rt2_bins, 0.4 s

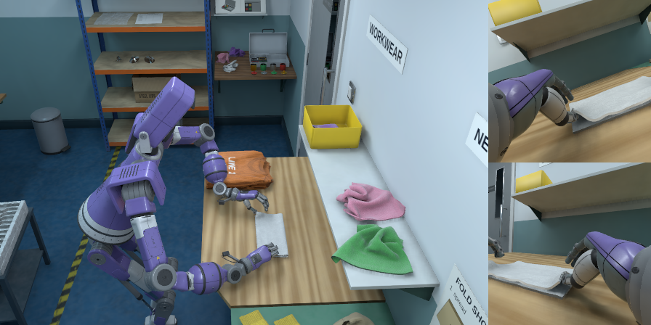R 560 -148 820, 47 70 -53, 75 -1 66, 26, tips 15 25 124, 21 66 125, 4 67 125, -12 66 122. L 555 105 821, 61 -35 -71, -76 1 -65, 28, tips 15 -26 124, 21 -69 126, 4 -69 125, -13 -69 122. Base. Camera 376 -1437 2141, 5 83 -56, 100 -6 1

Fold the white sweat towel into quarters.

0 128 128 130 128 128 128 175 128 131 128 128 125 128 128 127 128 128 130 129 129 128 130 128 128 128 174 128 126 128 128 131 128 128 129 129 128 128 128 128 128 128
